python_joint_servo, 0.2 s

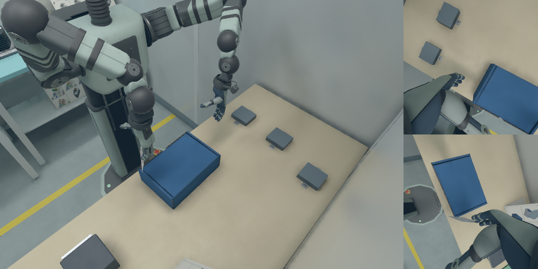R joints 146 9 36 111 43 -46 -22, 377 -139 1064, -66 -30 -69, 67 19 -72, 81, tips 13 -16 100, 18 93 103, 3 95 102, -11 96 99. L joints 120 50 60 117 60 -23 62, 420 148 1007, -10 -82 -57, -8 -56 82, 81, tips 13 31 89, 18 -110 90, 3 -111 91, -10 -111 88. Torso joints 775. Base. Camera 890 -357 1710, -46 46 -76, 69 72 2
right.servo_j([2.548, 0.162, 0.622, 1.935, 0.752, -0.805, -0.387])
right.gripper.move(0.081)
right.move_thumb(0.013, -0.016, 0.100)
right.move_index(0.018, 0.093, 0.103)
right.move_middle(0.003, 0.095, 0.102)
right.move_ring(-0.011, 0.096, 0.099)
left.servo_j([2.097, 0.876, 1.055, 2.043, 1.041, -0.405, 1.075])
left.gripper.move(0.081)
left.move_thumb(0.013, 0.031, 0.089)
left.move_index(0.018, -0.110, 0.090)
left.move_middle(0.003, -0.111, 0.091)
left.move_ring(-0.010, -0.111, 0.088)
torso.move(0.775)
base.move(0.000, 0.000, 0.000)

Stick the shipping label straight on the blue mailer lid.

right.servo_j([2.571, 0.088, 0.626, 1.946, 0.712, -0.758, -0.554])
right.gripper.move(0.080)
right.move_thumb(0.013, -0.017, 0.100)
right.move_index(0.018, 0.096, 0.100)
right.move_middle(0.004, 0.095, 0.103)
left.move_thumb(0.013, 0.032, 0.089)
